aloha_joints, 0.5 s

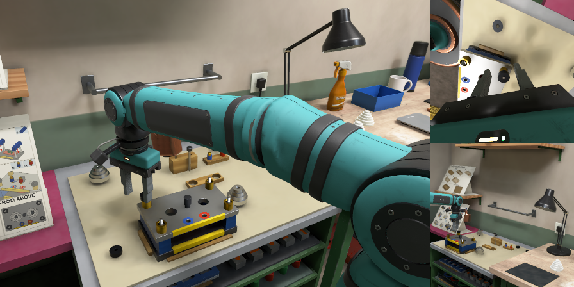R joints 5 -10 110 0 80 73, 545 -47 138, 0 0 -100, 98 20 -1, 50. Camera 8 333 601, 56 -69 -45, -77 -64 4
[0.095, -0.180, 1.925, -0.004, 1.399, 1.274, 0.45]

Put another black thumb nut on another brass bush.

[-0.037, -0.192, 1.997, -0.002, 1.337, 0.368, 0.45]
